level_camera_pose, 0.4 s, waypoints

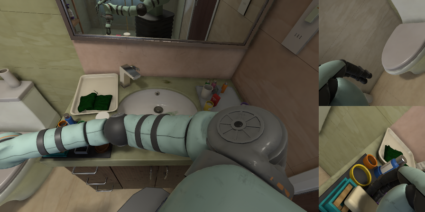R -381 550 250, 0 100 0, -3 0 100, 28, tips 13 19 104, 18 59 105, 3 60 105. L -485 463 -68, 0 100 0, 97 0 -24, 81, tips 13 10 103, 18 -89 104, 3 -90 105. Base. Head -46 45. Camera 600, 5 75 66, 100 -7 0
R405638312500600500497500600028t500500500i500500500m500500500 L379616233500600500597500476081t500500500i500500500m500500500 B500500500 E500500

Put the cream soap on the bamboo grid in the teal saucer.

R405639312500600500497500600013t501509498i500493499m500497499
